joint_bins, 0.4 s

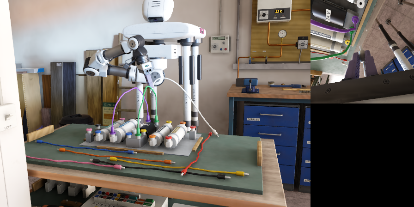R joints 73 97 -53 141 -43 95 133, 448 44 253, -16 25 -96, -82 -57 -1, 13. Torso joints 671. Base. Camera 1785 527 429, -93 -32 -18, -32 95 -2

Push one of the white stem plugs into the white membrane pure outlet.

159 87 70 119 104 142 56 0 128 128 128 128
